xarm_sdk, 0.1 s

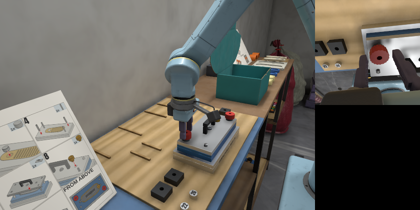R 448 101 105, 0 0 -100, 11 -99 0, 41. Camera 194 570 432, 54 -74 -40, -82 -57 -5
arm.set_servo_cartesian([448.1, 101.3, 105.0, 179.9, 0.2, 6.5])
arm.set_gripper_position(483)

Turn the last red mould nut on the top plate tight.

arm.set_servo_cartesian([440.1, 97.9, 105.2, 179.9, 0.1, 33.8])
arm.set_gripper_position(490)
